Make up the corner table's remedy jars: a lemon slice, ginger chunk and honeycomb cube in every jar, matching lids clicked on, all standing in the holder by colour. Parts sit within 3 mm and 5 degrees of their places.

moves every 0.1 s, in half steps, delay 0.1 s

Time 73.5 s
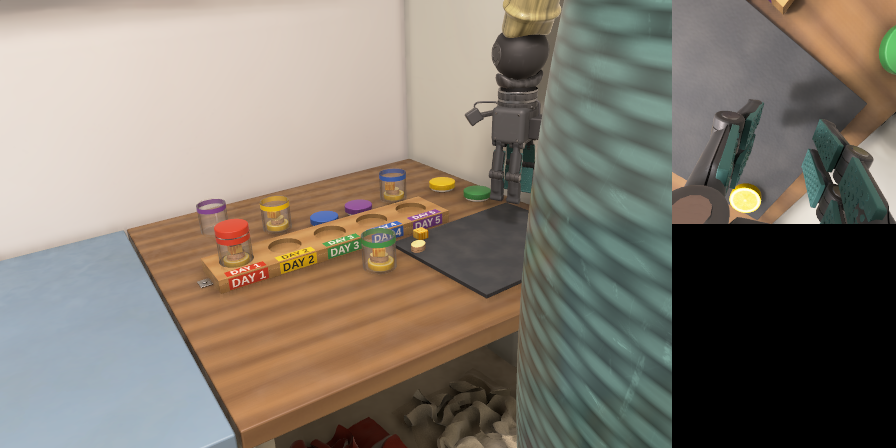C524 R574596487500600500563500578051e580432432

R577508425499524497504
R572512429499524497500
R562512437500520500500
R543514456500514500500
R524516477498510499500
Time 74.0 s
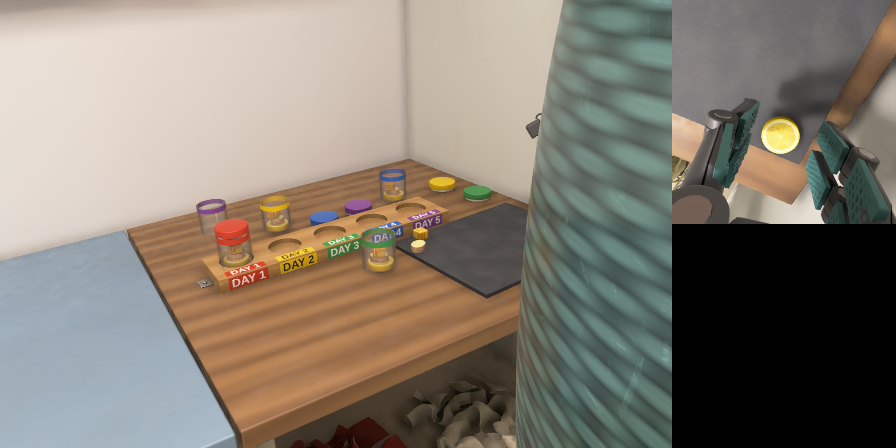C524 R592598468500600501577500563056e591427428

R508512491
hold
hold
hold
R498506499500500500496
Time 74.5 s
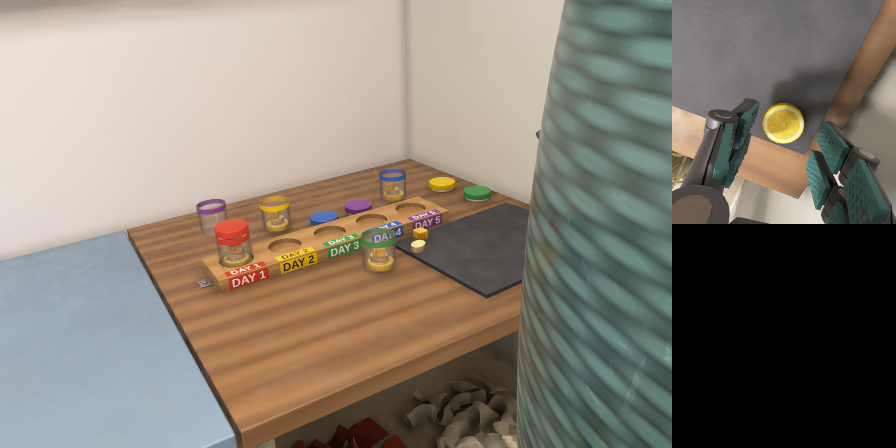C524 R594600466500600500579500561056e593428429

R497516501
R497528501
R499532502
R500526500
R498514499
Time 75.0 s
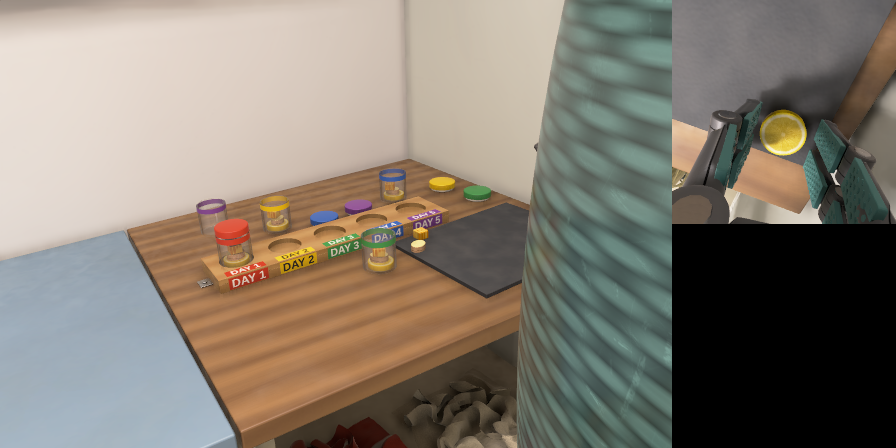C524 R594606467501600500579500561052e593432434

R499506497
hold
hold
R498498499500500500489
hold
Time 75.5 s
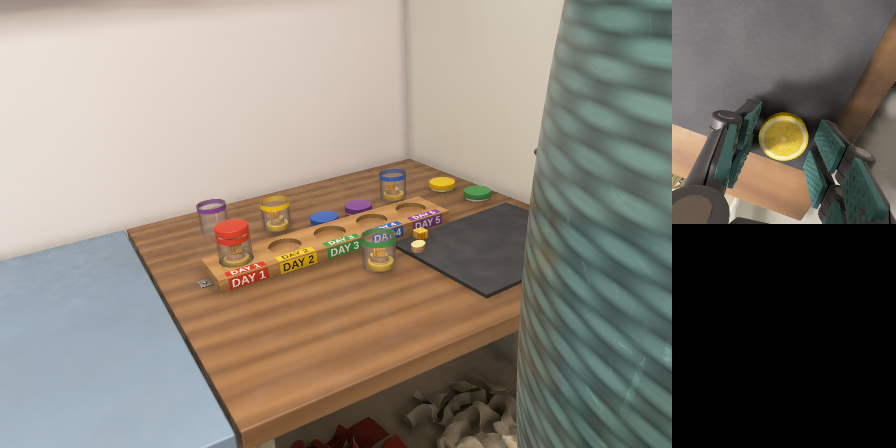C524 R594608466500600500579500561052e593434435

hold
R500500500
hold
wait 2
R497486501
R490472501
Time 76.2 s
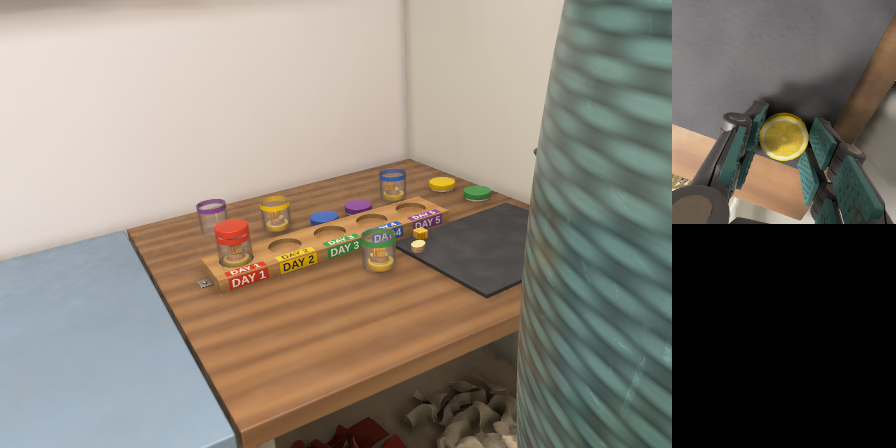C524 R594608466500600500579500561041e593434435

R466462505
R439460512
R414470522
R400484525e416500484
R394490527
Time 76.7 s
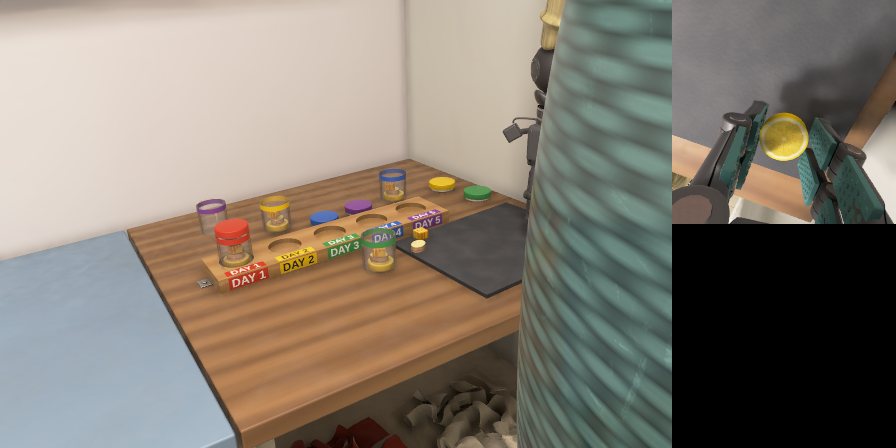C524 R582599469501600500579500561041e583428428

R392492527
R393490526
R394490527
R393490528
R393492526
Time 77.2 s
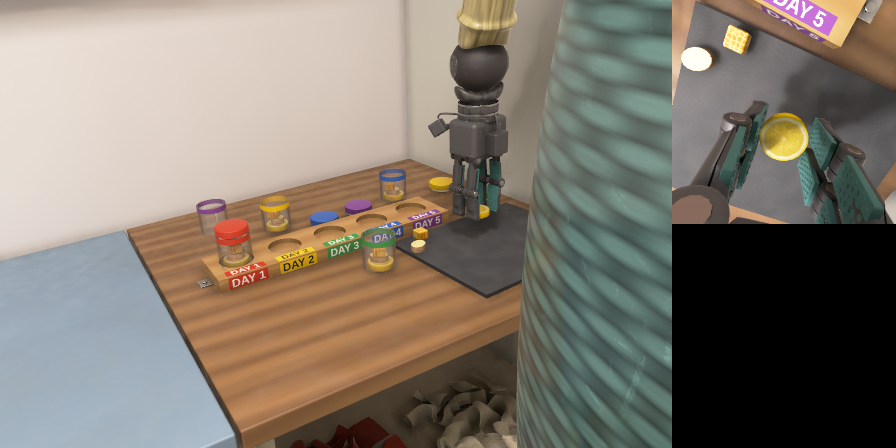C524 R550597478501600500579499561041e560431424

R393490526
R394490527
R394490527e435524483
R394490527e436528482
R393492526
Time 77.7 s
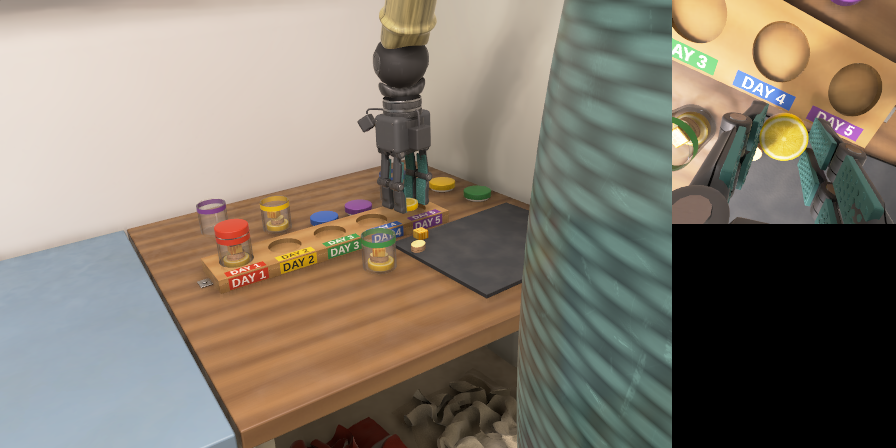C524 R524595484501600500579499561041e541437419

R393492526
R394490527
R394490527
R394492527
R394492527
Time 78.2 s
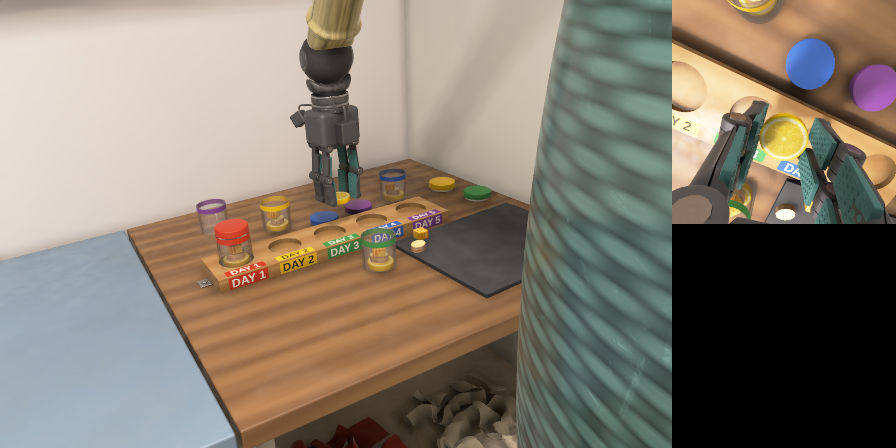C524 R492592493501600500579499561041e525446416

R394492527
R394496527e452554498
R394498527e452560501
R392498527
R393498528
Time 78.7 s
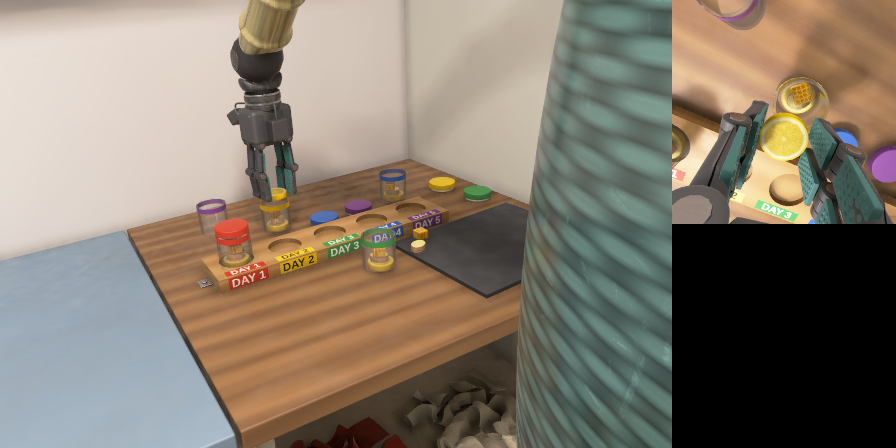C524 R462591500501600500579499561041e512461415

R396498528
R403498525
R413500524
R440506517
R465510511
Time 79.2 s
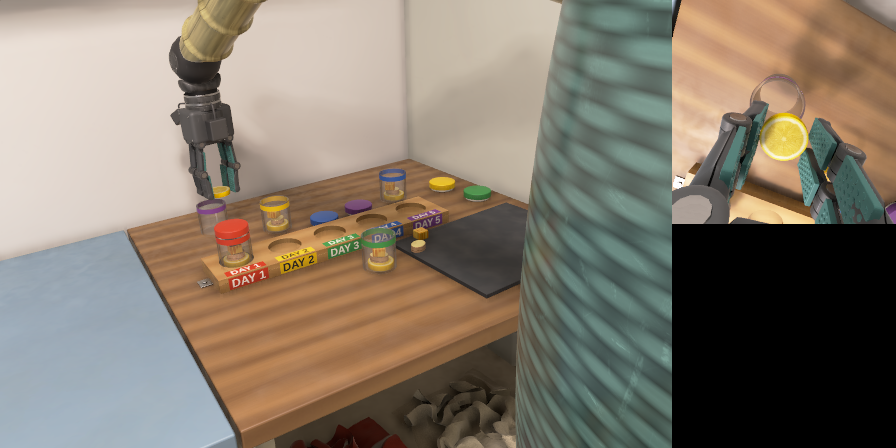C524 R436591507501600500579499561041e503482419

hold
R497500501
R500498500
hold
hold
hold
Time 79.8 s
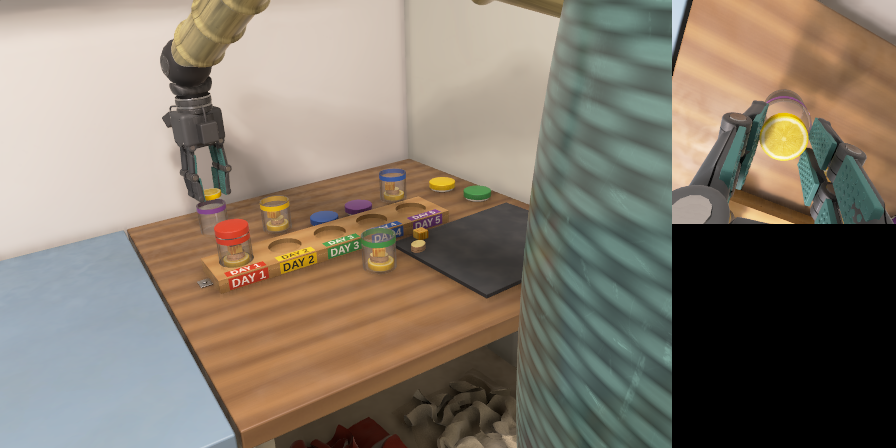C524 R433592508501600500579499561041e502487421

hold
R500504500
R499510502
R497514501
R497514501500500500511
hold
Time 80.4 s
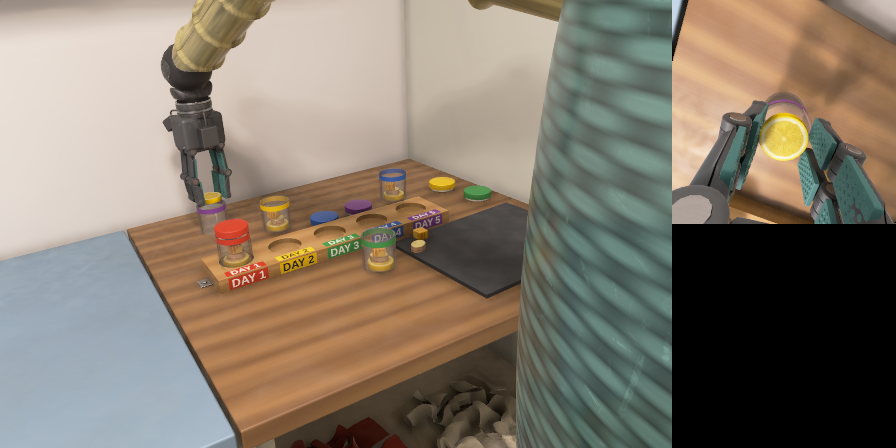C524 R433594508501600500579500561041e502489421

hold
hold
hold
hold
R507490497500504500500
R520480491500510500500
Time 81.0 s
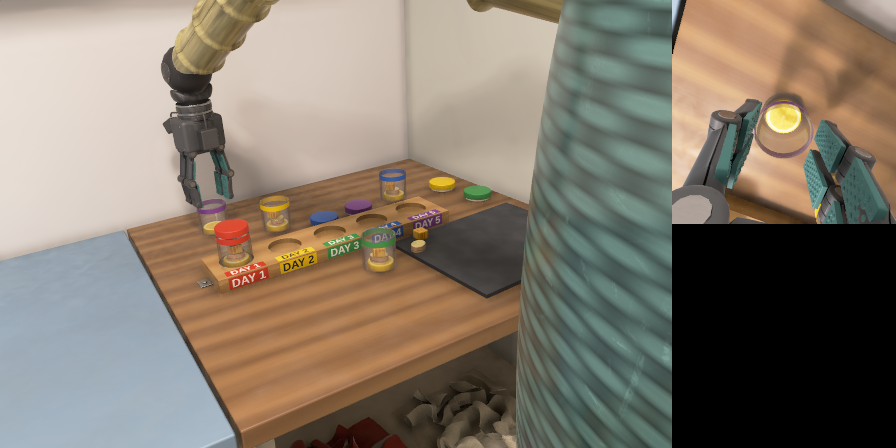C524 R433595508501600500580500561052e502489422

R545478481500518500500
R573486470500526500496e523416479
R590492461500532500500e529408476
R598496459500536500500
R601498459498536499500
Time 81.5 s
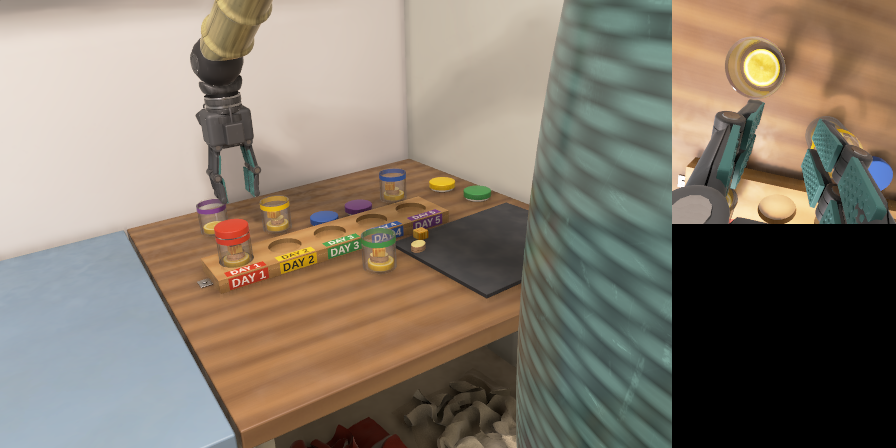C524 R450591501500600501591500541048e506472416

R602500457498536499496e539428486
R602500457498536499500e541432490
R602500460498536499500e532442482
R601500459498536499500
R601500459498536499497
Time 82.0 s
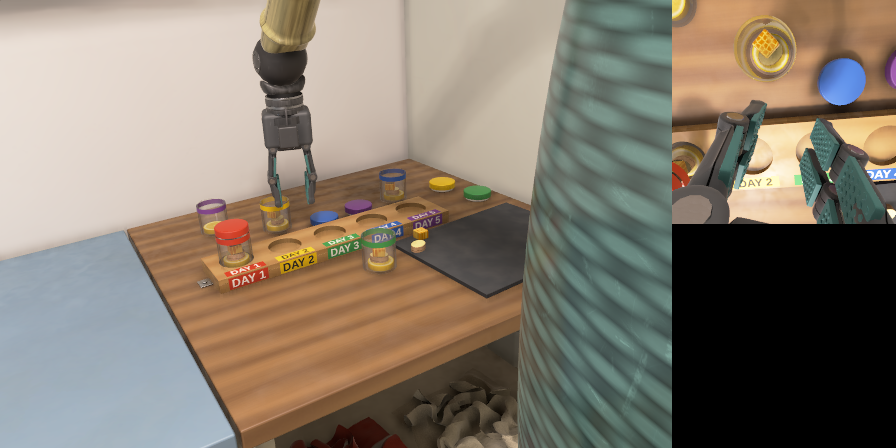C524 R478591489500600500600500508044e516452411

R602500460499536497500
R603500458499536497500
R601500459498536499500
R601500459498536499495
R601502459498536499500
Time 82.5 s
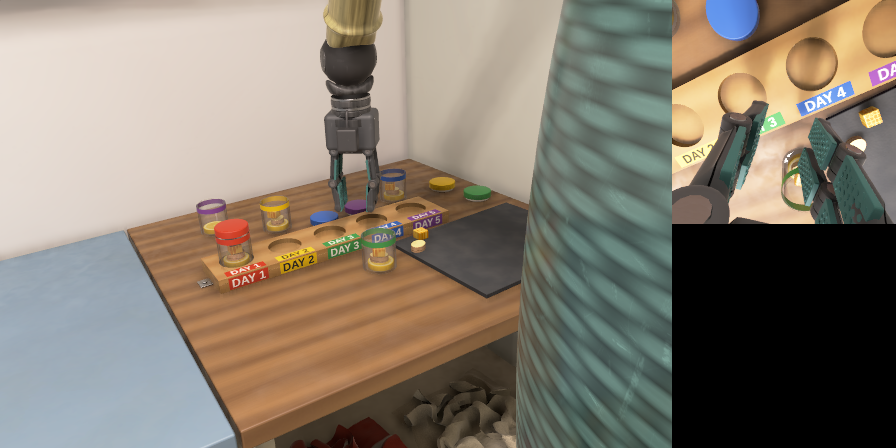C524 R505591478500600500597500474038e524440406

R597506461498536499500
R581522468498532499500
R559538477499526497500
R531542488499518497500
R510534495500512500500
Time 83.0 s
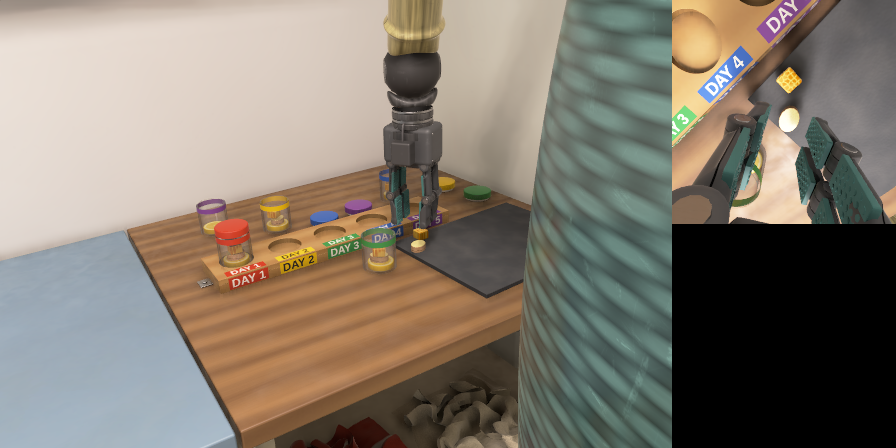C524 R527597469500600499585499448036e531435408

R501516498500506500500
R501504498
hold
hold
hold
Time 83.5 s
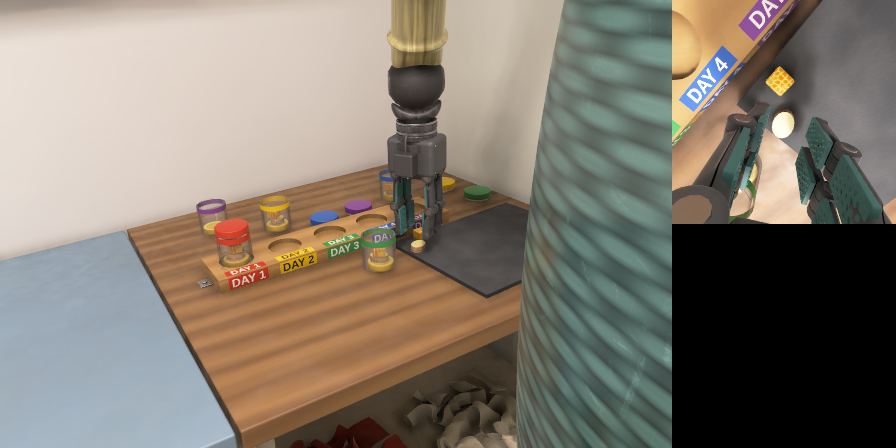C524 R527600469500600499583499444036e531437410

hold
R500506500500502500495
R500516500
R499528502500502500500
R499532502
R500526500
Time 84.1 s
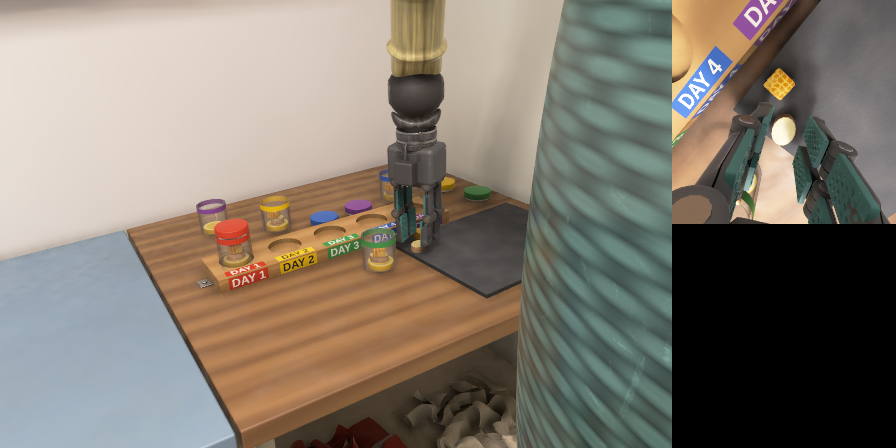C524 R527605469500600499582499443031e531439413

R500516500
hold
hold
R499500497500500500488
hold
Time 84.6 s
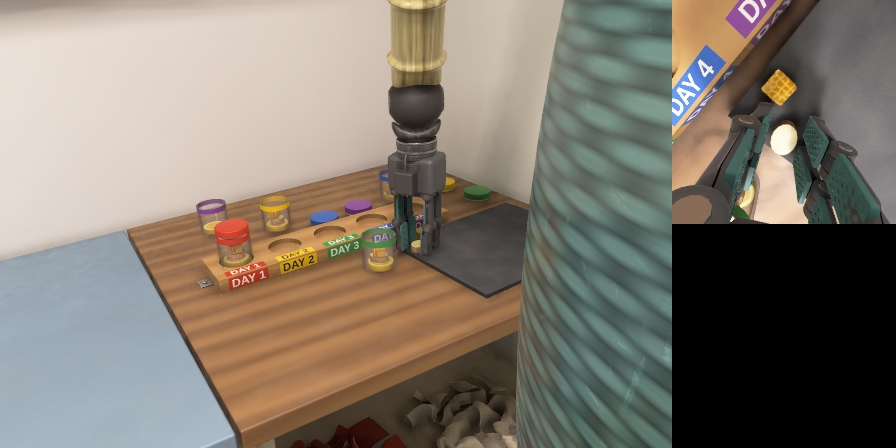C524 R527608469500600499582499443030e530442416

R500498500
hold
hold
hold
R500488500
R500472500500496500500
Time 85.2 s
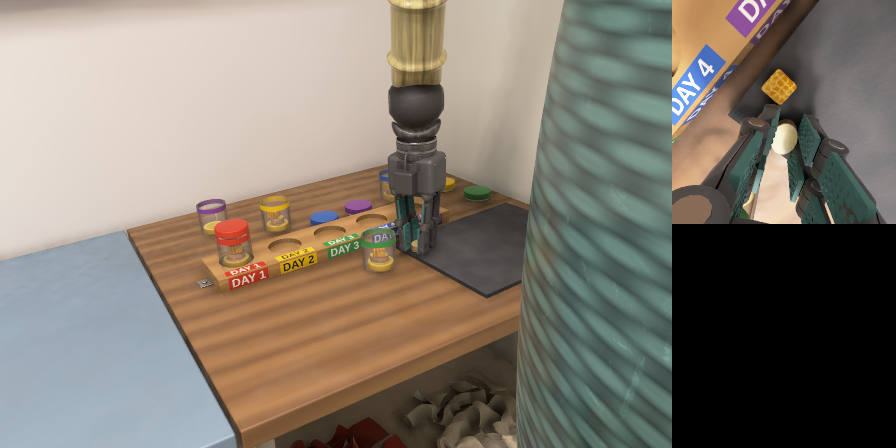C524 R527608469500600499582499443020e530442415

R496446500502494501500
R489428503500492500500e496462446
R468432511500490500500
R442452521500490500500
R421476533500490500500
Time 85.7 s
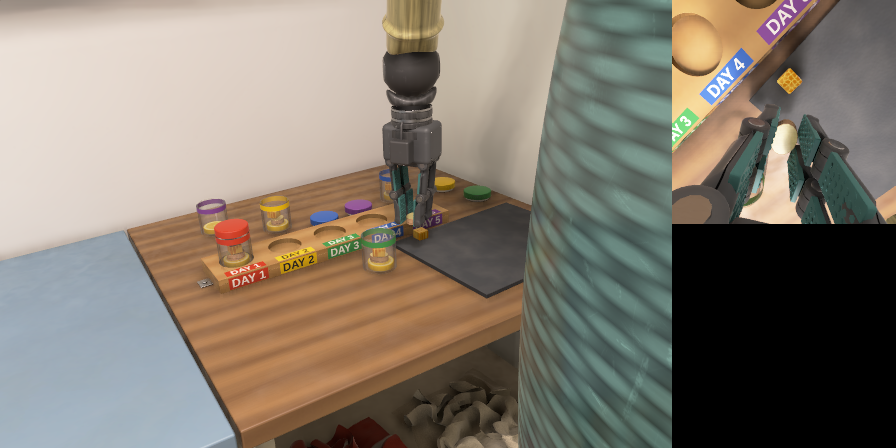C524 R524594470500600500586500448020e530435405

R408494539500488500500
R400500540500486500500
R399498539500486500500e466538510
R398498540500488500500e479534520
R402500541502488501500
